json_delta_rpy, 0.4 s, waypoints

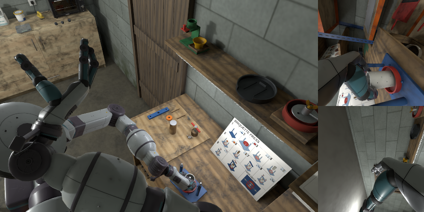R 231 -14 1047, 1 80 60, 100 2 -5, 119, tips 21 -14 152, 30 130 154, 6 130 155. L 650 -118 109, 70 13 -70, -20 98 -2, 38, tips 20 -17 153, 21 -94 155, 9 -56 78. Base. Camera 249 -516 1331, 31 61 -73, 89 -46 -1

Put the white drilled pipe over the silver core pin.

{"right": {"position": {"x": -0.2, "y": 0.1, "z": 0.3}, "thumb": {"thumb_x": -0.1, "thumb_y": 0.1, "thumb_z": 0.0}}, "left": {"position": {"x": 0.1, "y": 0.9, "z": 9.7}, "grip": 0.39, "thumb": {"thumb_x": 1.1, "thumb_y": 4.2, "thumb_z": 0.0}, "index": {"index_x": 0.0, "index_y": -8.3, "index_z": 0.0}, "middle": {"middle_x": 0.0, "middle_y": 0.7, "middle_z": 7.5}}, "base": {"forward": 0.1, "left": 0.1, "turn_left": 0.0}}
